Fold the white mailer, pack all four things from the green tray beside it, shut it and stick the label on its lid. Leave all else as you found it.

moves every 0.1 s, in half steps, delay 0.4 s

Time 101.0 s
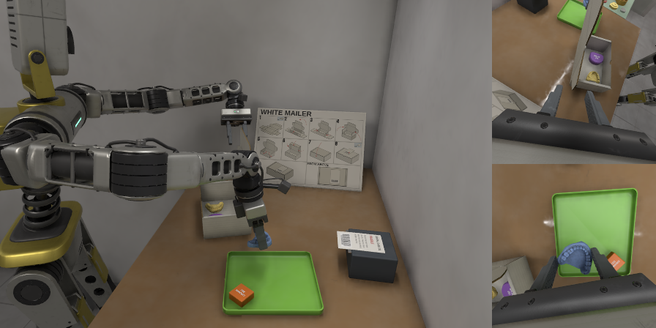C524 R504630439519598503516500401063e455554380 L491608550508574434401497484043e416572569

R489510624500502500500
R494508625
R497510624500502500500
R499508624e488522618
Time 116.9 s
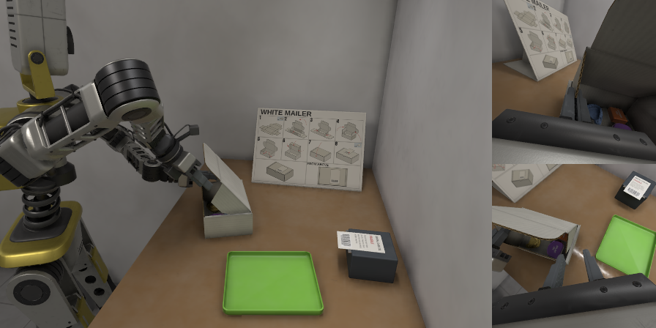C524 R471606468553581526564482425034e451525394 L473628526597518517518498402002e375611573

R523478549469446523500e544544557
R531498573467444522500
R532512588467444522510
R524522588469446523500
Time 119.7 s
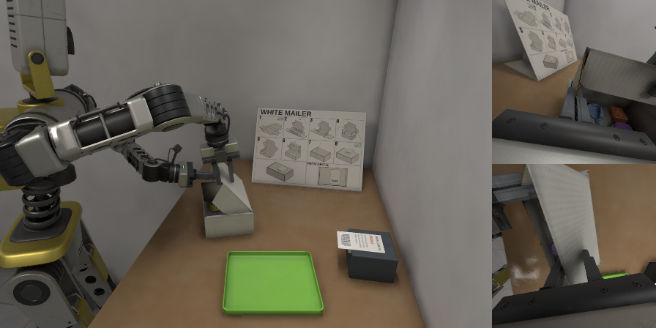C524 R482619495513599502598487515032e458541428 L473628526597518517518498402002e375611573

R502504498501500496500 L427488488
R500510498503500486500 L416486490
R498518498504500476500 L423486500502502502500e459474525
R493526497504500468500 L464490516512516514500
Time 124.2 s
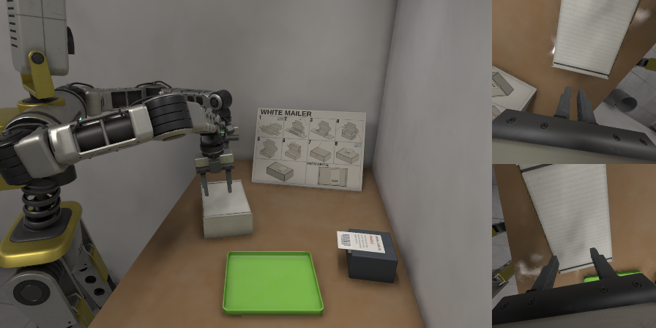C524 R480625487514599501598486515060e460544420 L479619534500600500401500484013e416569570

R617506429508502436492e505576434
R615502428508504436500e499586441
R616502426506504436493
R617504422506504436500
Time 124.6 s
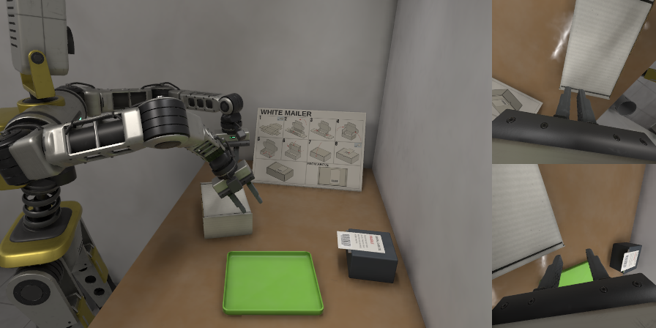C524 R506627471556583506582444511045e461545408 L487619522500600500401500484013e425567559

R610506427508504438496 L500502500
R587520441506504448500
R561534459503502462500
R531526477502500480500
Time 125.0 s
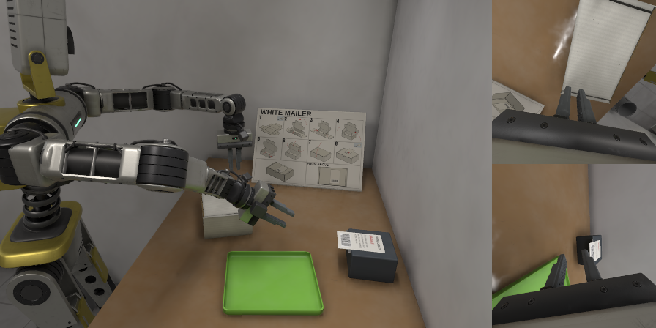C524 R531629456587549508548413506030e461562395 L488619520500600500401500484013e426567557

hold
hold
hold
R526504501e503508525
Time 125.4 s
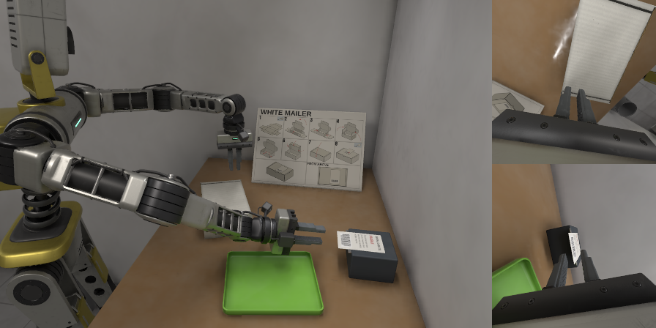C524 R550633443599514507513401501026e459579397 L488619520500600500401500484013e426567557

R550506503e502514545
R550504505
R536504505500500500492
R520502502
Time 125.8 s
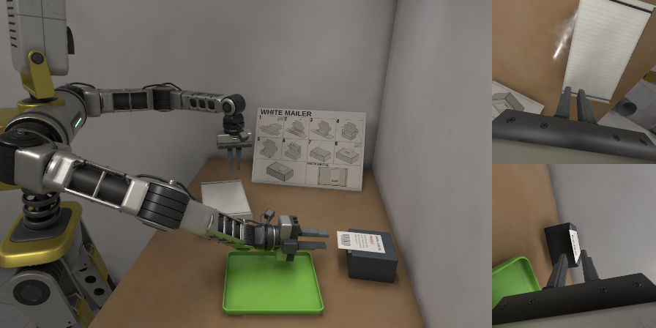C524 R551634442599511508511401501026e458581398 L488619520500600500401500484013e426567557

R508500500
hold
R500502500
R500502502500500500482
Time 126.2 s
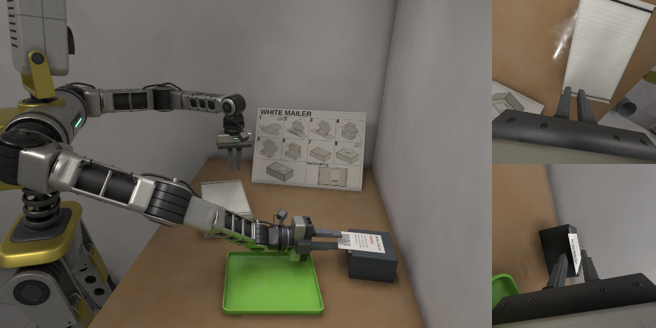C524 R560635443599511507510401501019e458585407 L488619520500600500401500484013e426567557

hold
R500502500
R500496500
R498486502
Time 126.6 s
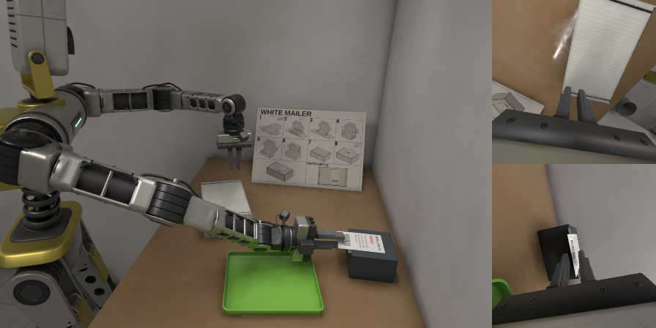C524 R561635443599510508510401501018e458586408 L488619520500600500401500484013e426567557

R496468501
R494454501
R498440498
R500438498e509452475
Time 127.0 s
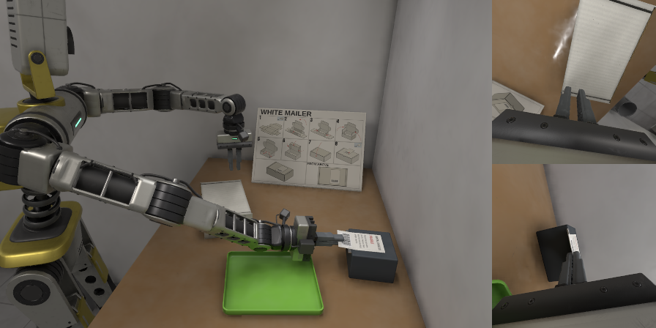C524 R561634443599510507510401500000e458585408 L488619520500600500401500484013e426567557

R500460498
R500486500
hold
hold
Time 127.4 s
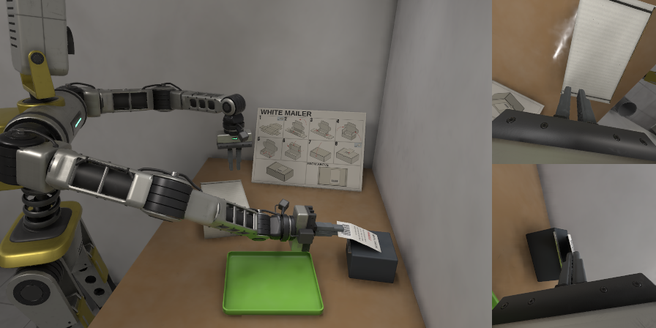C524 R560625443599511508511401501000e460578402 L488619520500600500401500484013e426567557

R461500523500496500500
R422500546500492500500
R406500555500490500500e498484477
R406500555500490498500e497488483
